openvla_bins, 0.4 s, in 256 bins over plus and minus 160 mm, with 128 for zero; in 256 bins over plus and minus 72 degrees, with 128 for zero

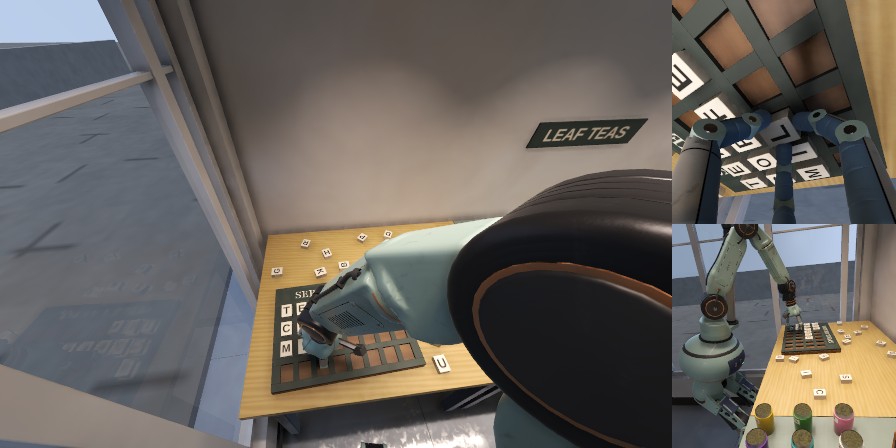R -40 317 590, -8 63 77, -78 45 -44, 28, tips 0 -23 146, 16 9 145, -22 12 146. Base. Camera 671, 0 -75 -66

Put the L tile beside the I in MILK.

129 131 129 128 128 128 25 128 128 128 128 128 128 128 128 128 128 128 128
